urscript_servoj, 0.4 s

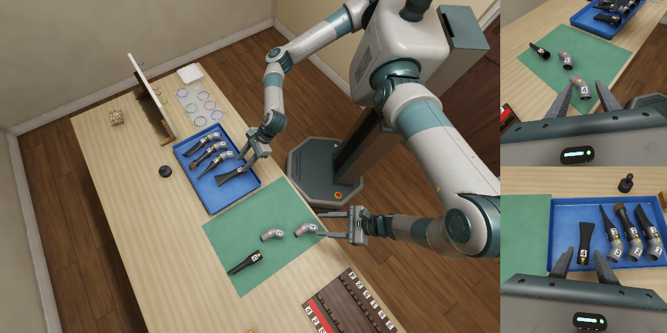R joints 62 -16 -86 82 -149 80 68, 546 334 86, 47 33 -82, 49 -87 -7, 51. L joints 1 114 -100 130 -87 -53 -22, 208 563 93, 72 -8 -69, -10 -99 0, 58. Torso joints 749. Camera 449 768 995, 6 -42 -90, -99 -12 -1
servoj([1.0852, -0.2775, -1.5087, 1.4371, -2.5947, 1.3899, 1.1921]) # right
rq_move(154) # right
servoj([0.0250, 1.9868, -1.7425, 2.2723, -1.5112, -0.9210, -0.3816]) # left
rq_move(139) # left
set_torso([0.749])

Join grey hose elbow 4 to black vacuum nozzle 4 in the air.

servoj([1.0843, -0.2764, -1.5094, 1.4396, -2.5967, 1.3892, 1.1938]) # right
servoj([0.0270, 1.9523, -1.7447, 2.2382, -1.5171, -0.9212, -0.3825]) # left
